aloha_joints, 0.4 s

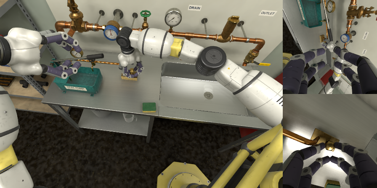R joints 99 -2 -107 31 104 -92 140, 943 -125 89, 0 -11 -99, -32 -94 10, 30, tips 28 -28 234, 29 28 235, -29 11 229, -29 -10 229. L joints 99 29 -54 56 -72 92 -22, 902 225 501, 20 -71 -67, 45 -54 71, 38, tips 29 32 234, 29 -31 234, -29 -31 234, -29 31 234. Torso joints 588. Camera 339 297 965, 40 -34 -85, -64 -77 1
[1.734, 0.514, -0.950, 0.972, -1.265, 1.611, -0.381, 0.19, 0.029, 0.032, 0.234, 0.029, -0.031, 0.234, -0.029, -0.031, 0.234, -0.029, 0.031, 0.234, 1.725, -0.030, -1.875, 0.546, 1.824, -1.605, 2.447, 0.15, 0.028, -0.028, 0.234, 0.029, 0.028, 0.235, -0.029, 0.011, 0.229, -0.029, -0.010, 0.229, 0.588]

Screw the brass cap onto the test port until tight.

[1.758, 0.403, -1.014, 0.789, -1.325, 1.567, -0.230, 0.19, 0.029, 0.032, 0.234, 0.029, -0.032, 0.234, -0.029, -0.032, 0.234, -0.029, 0.032, 0.234, 1.745, 0.065, -1.854, 0.720, 1.782, -1.551, 1.991, 0.23, 0.029, -0.036, 0.234, 0.029, 0.037, 0.235, -0.029, 0.029, 0.233, -0.029, -0.029, 0.233, 0.588]
